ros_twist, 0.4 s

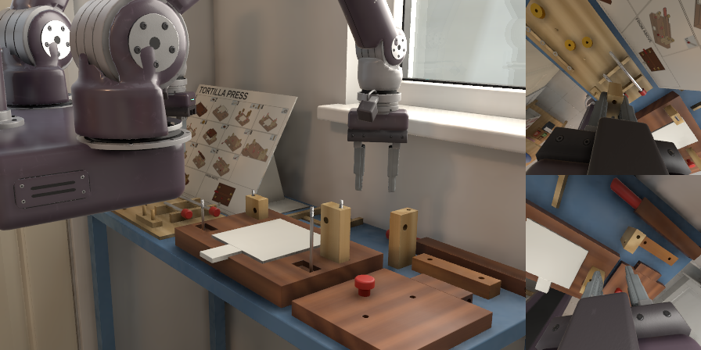R 502 -155 159, -1 0 -100, 68 -74 0, 43. L 378 329 159, 1 1 -100, 63 -77 0, 23. Base. Camera -213 -820 409, 57 79 -24, 81 -59 -1

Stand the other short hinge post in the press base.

right_twist: {linear: {x: 0.143, y: -0.036, z: -0.038}, angular: {x: 0.00, y: 0.00, z: -1.57}}
right_gripper: {position: 0.043}
left_twist: {linear: {x: -0.051, y: -0.268, z: 0.007}, angular: {x: 0.02, y: 0.00, z: 1.13}}
left_gripper: {position: 0.000}
cmd_vel: {linear: {x: 0.000, y: 0.000}, angular: {z: 0.000}}
